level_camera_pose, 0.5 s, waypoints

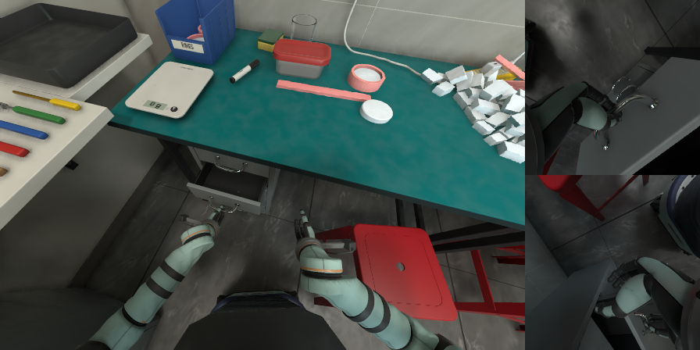R 127 524 144, -5 26 96, 1 97 -26, 40, tips 12 13 105, 18 66 105, 4 65 105. L -145 660 221, 25 26 93, 7 -97 25, 0, tips 12 -39 103, 17 -43 104, 4 -38 103. Base. Head -3 34. Camera 1087, 2 87 49, 100 -2 0
R532631286495526596501597474040t500500500i500500500m500500500 L464665305525526593507403525000t500500500i500500500m500500500 B500500500 E500500

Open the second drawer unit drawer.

R532631286496527596501596474040i500499501m500501500 L463665302526526593507403525001t504475485i498517490m501507496 E500499
